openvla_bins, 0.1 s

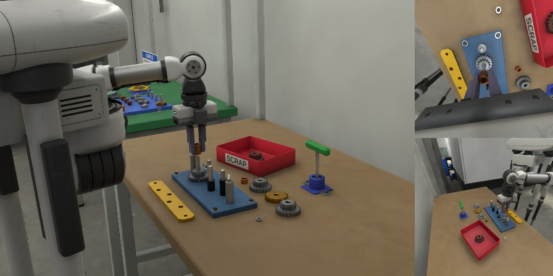R -28 26 1303, 5 95 30, 91 -16 38, 18. Base. Camera 1340, -5 -95 -30

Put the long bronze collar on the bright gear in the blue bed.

128 129 128 128 128 128 21 128 128 128
